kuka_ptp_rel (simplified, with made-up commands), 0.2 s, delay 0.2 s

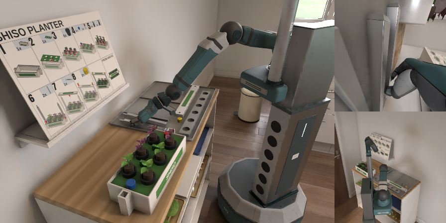R joints -86 65 71 -20 -66, 145 788 877, 59 56 -58, -68 74 2, 5, tips 15 32 124, 16 60 125, 6 44 74. Torso joints 649. Base. Camera -721 974 1438, 80 -33 -51, -40 -91 -4

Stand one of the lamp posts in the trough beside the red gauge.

PTP_REL {A1 -0.05, A2 -1.01, A3 0.76, A4 0.23, A5 0.02}
GRIP(0.0)
